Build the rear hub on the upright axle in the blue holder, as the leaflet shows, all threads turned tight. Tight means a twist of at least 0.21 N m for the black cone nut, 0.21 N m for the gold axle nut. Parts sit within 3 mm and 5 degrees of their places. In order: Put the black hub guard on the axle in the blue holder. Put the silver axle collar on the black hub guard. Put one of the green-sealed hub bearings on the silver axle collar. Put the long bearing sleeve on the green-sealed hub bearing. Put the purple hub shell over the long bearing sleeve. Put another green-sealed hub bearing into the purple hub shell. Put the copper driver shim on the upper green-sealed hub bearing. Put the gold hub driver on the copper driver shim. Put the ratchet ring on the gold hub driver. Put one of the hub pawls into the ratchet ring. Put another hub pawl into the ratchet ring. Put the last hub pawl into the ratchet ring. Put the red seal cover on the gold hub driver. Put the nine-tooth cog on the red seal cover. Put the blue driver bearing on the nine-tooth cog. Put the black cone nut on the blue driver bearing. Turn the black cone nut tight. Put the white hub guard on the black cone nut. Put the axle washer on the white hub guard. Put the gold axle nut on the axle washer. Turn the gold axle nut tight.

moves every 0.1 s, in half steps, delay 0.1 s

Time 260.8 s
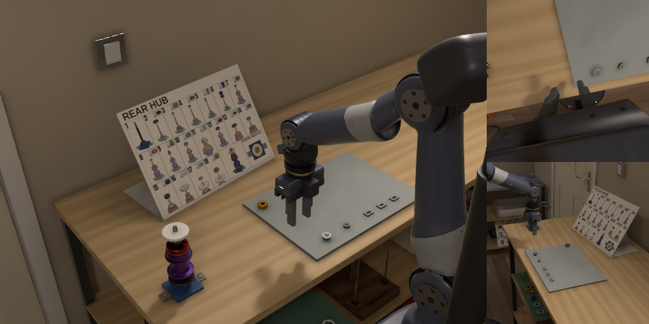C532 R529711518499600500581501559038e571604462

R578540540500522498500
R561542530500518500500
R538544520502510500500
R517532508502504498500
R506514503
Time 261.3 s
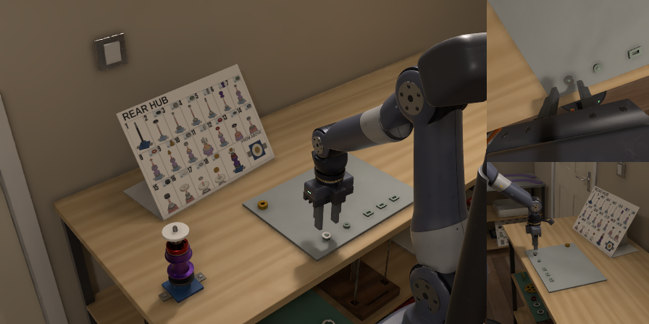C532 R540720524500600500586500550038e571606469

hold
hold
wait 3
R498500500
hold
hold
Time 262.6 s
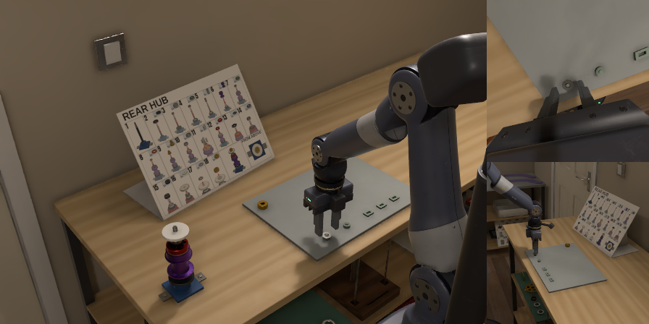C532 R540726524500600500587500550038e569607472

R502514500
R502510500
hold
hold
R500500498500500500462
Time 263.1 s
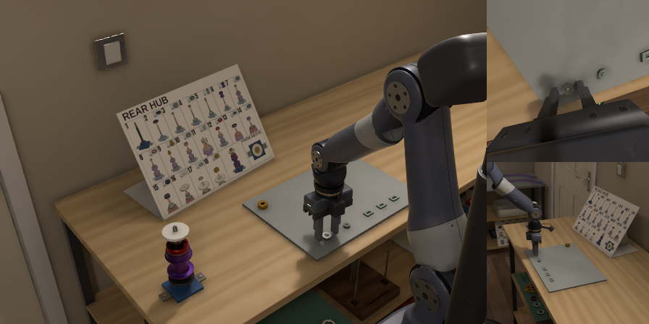C532 R540728524500600500587500550038e568608474

hold
hold
hold
hold
hold
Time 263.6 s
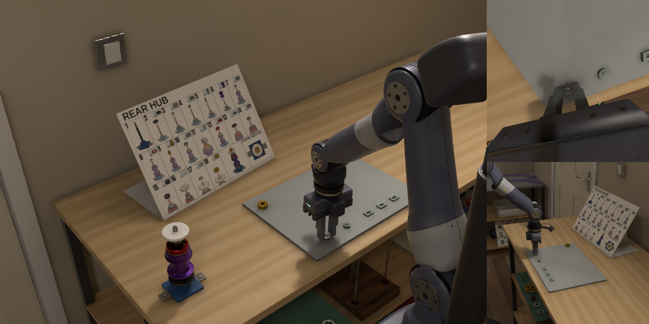C532 R540728524500600500587500550023e568608474

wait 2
R502480500
R498458500
R479440490500494500500
R456434479500488500500
R436436473500484500500
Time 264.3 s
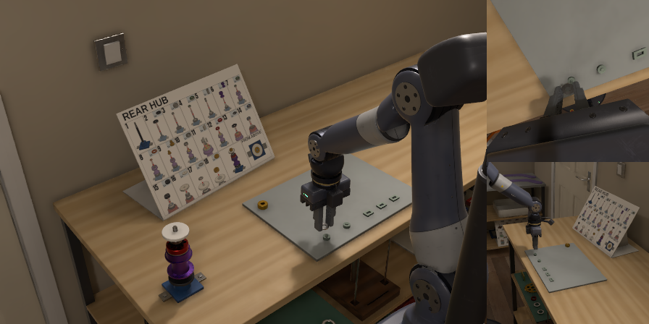C532 R535717522500600501584499554023e571605466

R427440470498482502500
R423444468498482502500
R423444466500482500500
R423448466500480500500
R421450468498480502500
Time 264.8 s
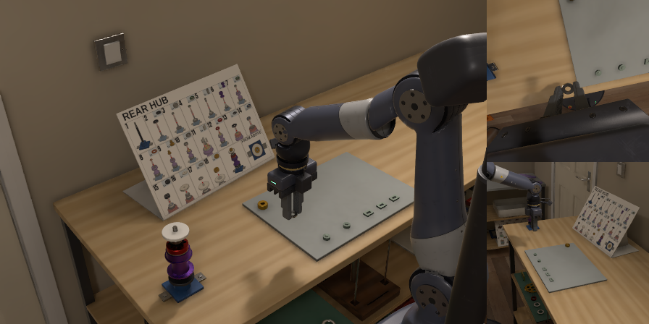C532 R512699512500600501572499569023e568604461

R419454468498480502500
R417456465500478500500
R417462463500478500500
R415466463498480502500
R411472463498478502500
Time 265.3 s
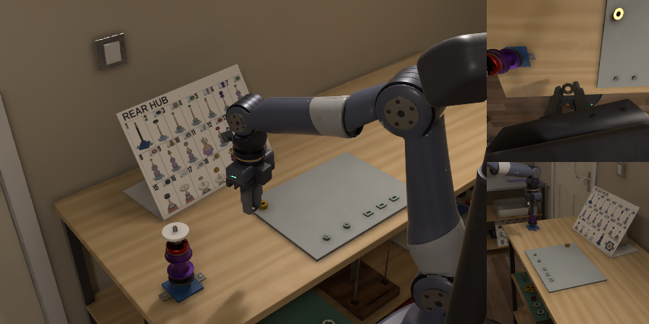C532 R488689502500600500557500582023e559606461

R409478463500478502500
R409482463500478502500
R411484463500478500500
R411488463500478500500
R413492463500478502500
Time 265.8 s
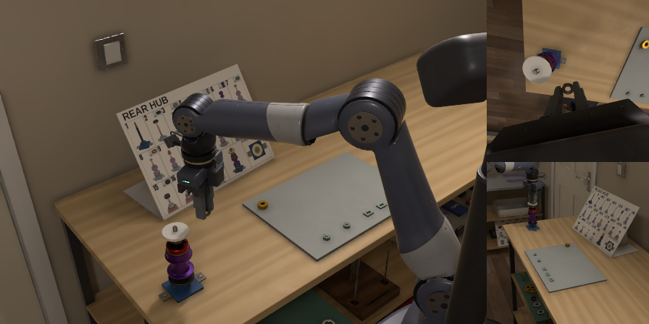C532 R463684492501600500538500592023e542613462

R433498471500482502500
R458506482500488502500
R481506492
R496500498
R502498500500500500500
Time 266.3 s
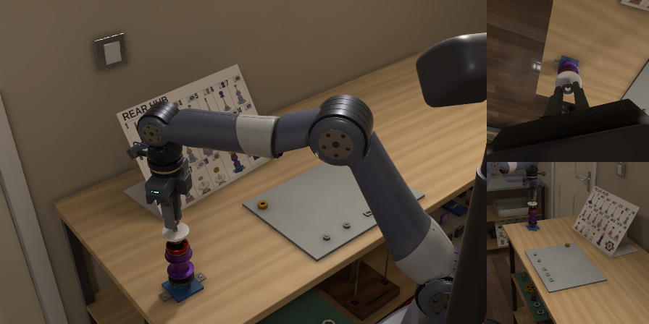C532 R454685488500600500531500595023e534619462

hold
hold
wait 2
R506496501
hold
hold
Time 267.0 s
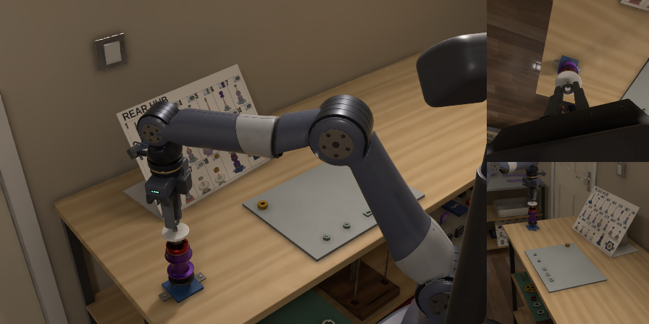C532 R455685489500600500531500595023e534618462

hold
R502506500497500492500
R502514500494500483500
R500514502495500487500
R502508500
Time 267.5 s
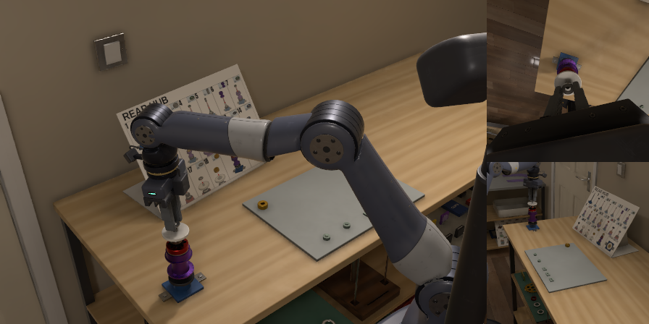C532 R454688489508600497531500595023e529622463

R506502499
R508500499
R504502498503500508500
R502504500506500517500
hold
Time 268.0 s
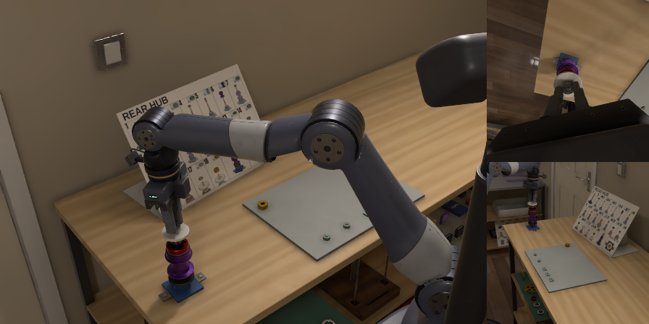C532 R455689488501600500531500595022e533620462

R502498500502500504500
hold
hold
R504504500
R504508500
R502506500
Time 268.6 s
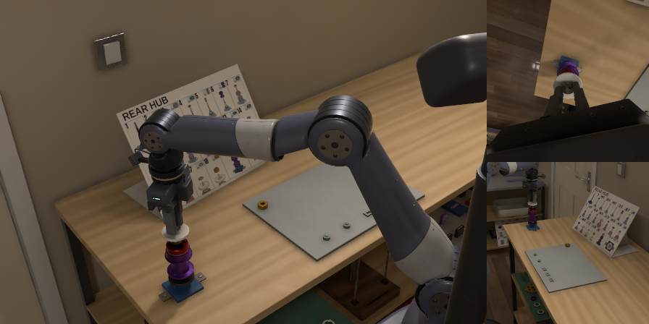C532 R455690489500600500531500595022e534619462

hold
hold
hold
R504498500500500500512
hold
hold
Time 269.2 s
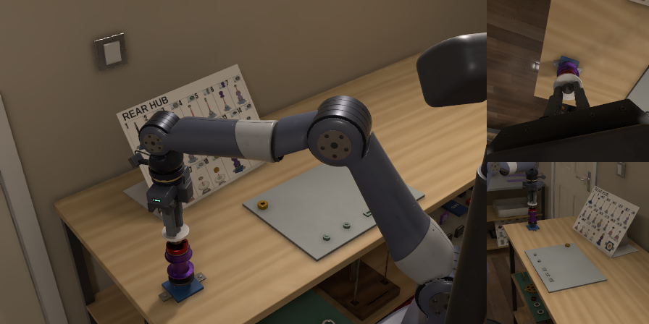C532 R455690489501600500531500595034e533619462

hold
R502486500
R502462500
R514460520500496500508
R537486550500488500500
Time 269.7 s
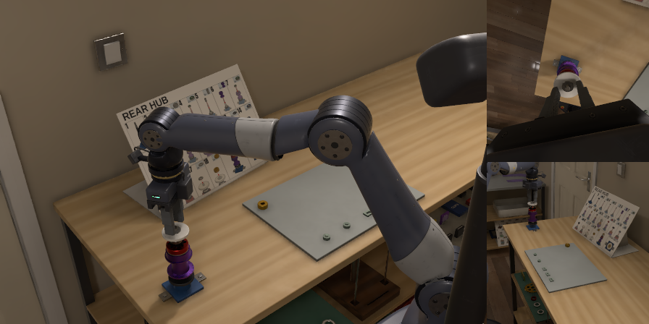C532 R455685490500600500530500595037e534618462

R553514574500482500500
R556528578500480500500
R556536578500480500500
R555538576500480500500
R556536578500480500500
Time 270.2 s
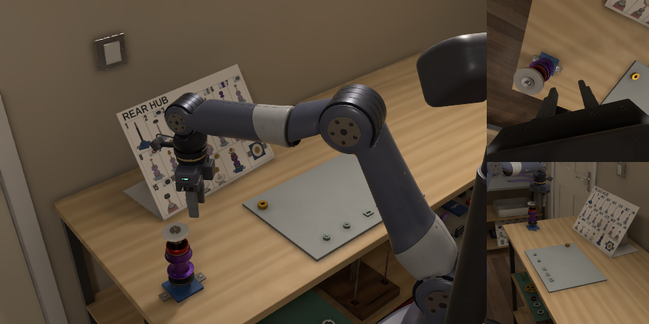C532 R468691508500600500514500599042e541616470

R556536578500480500500
R556536578502482500500
R555536576502482500500
R555536576500480500500
R555536576500480500500
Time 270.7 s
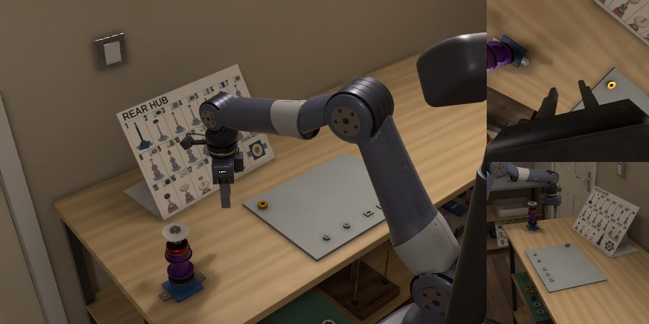C532 R483702530500600500495500600042e545618480

R555536576502482500500
R555536576502482500500
R555536576500482500500
R551538574500482500500
R542542559502484500500
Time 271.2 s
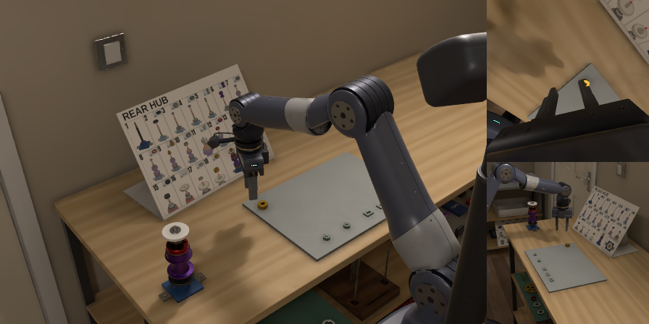C532 R499713553500600499476501597042e547624492

R527542533
R513530513502496500500
R506514505
hold
hold
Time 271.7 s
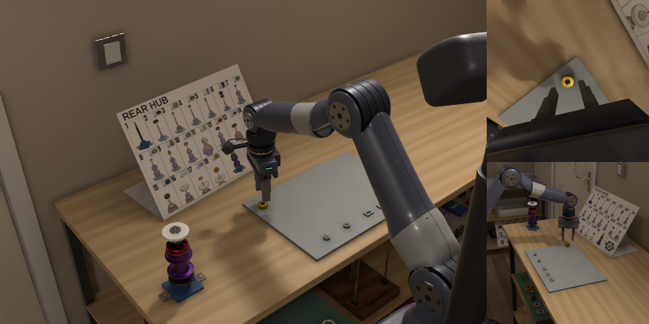C532 R502720558500600500471500596042e547627496

hold
hold
R500498498
R498498496
hold
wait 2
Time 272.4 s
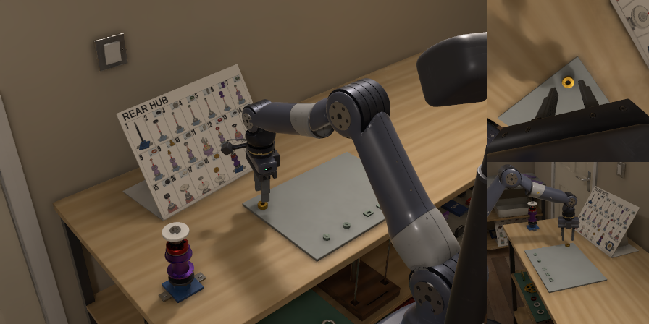C532 R502720558500600500471500596042e547627496

R502516500
R502534498
R502536498
R502526498500500502500
R502518500
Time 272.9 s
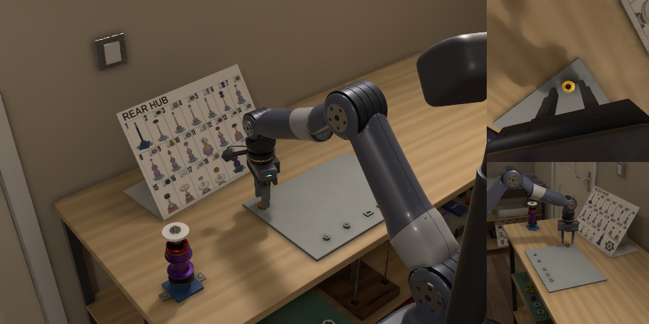C532 R502727558500600500471500596042e546629497

R502510500
R502504498
hold
hold
R500500500500500500460
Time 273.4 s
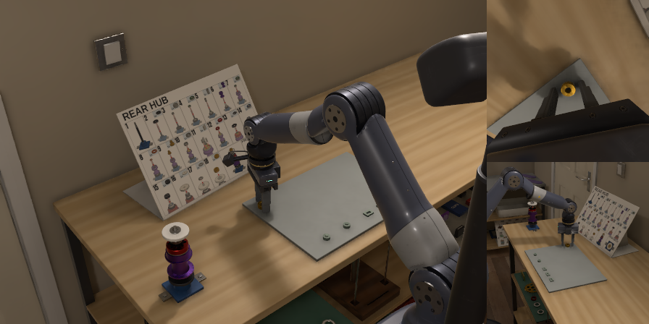C532 R502729558500600500471500596042e546629498

R500500500500500500460
R502498498500500500462
hold
hold
hold
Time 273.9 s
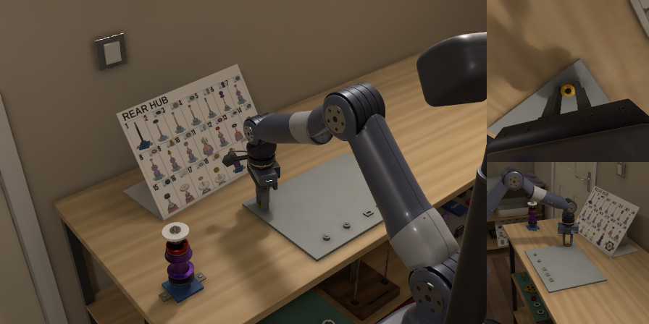C532 R502729558500600500471500596027e546629498

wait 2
R502476500
R498454496500498500500
R486434476500482500500
R470426455500464500500
R460426438500452500500
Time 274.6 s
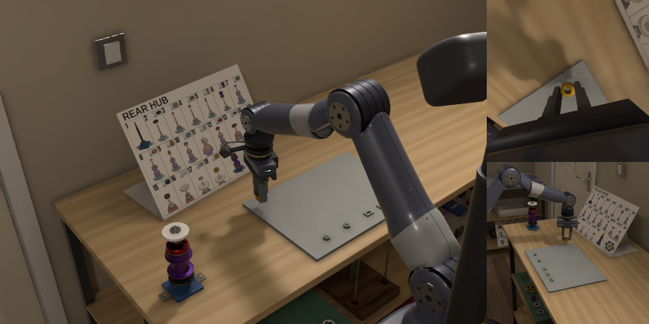C532 R497714551500600500454500589027e547624492

R455432431500446500500
R453436429500444500500
R453438427498444500500
R451438425498442500500
R449442424500440500500
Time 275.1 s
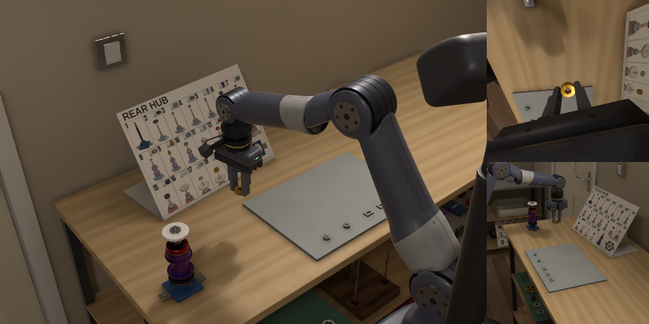C532 R484697531500600500415500552027e546617479

R450448422500438500500
R448454420498436500500
R446460416498434502500
R446466416500434502500
R443472414500432500500
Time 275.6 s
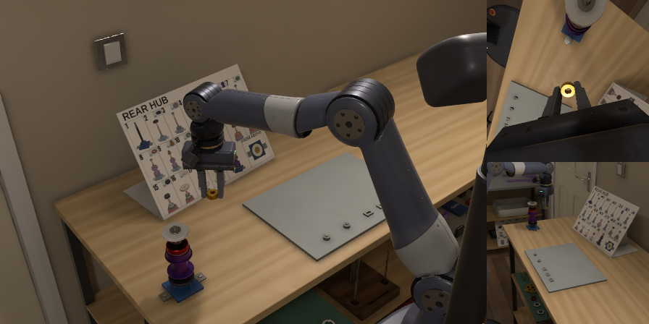C532 R470687511500600500400500499027e542615469

R443480414498432500500
R446484418498434500500
R451486425500442502500
R464496442500454502500
R478504464500470500500
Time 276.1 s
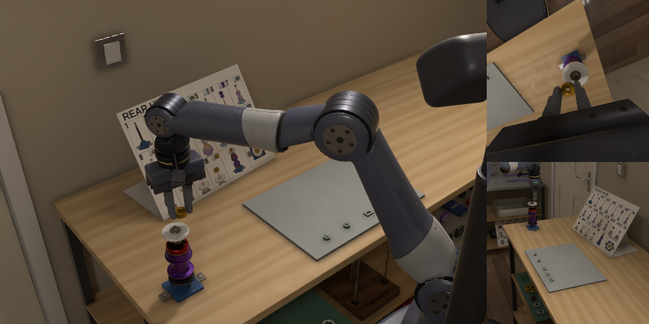C532 R455684489500600500418501443027e535618462

R490504483498486500500
hold
hold
hold
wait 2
R504500502
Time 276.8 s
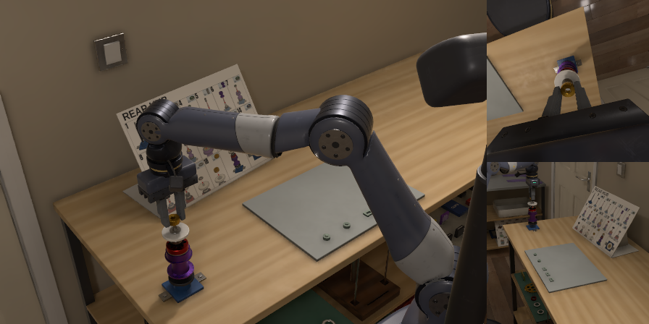C532 R454684488501600500420500440027e534619462

hold
hold
hold
R504506498511500509500
R506512497520500516500
R506510497515500512500
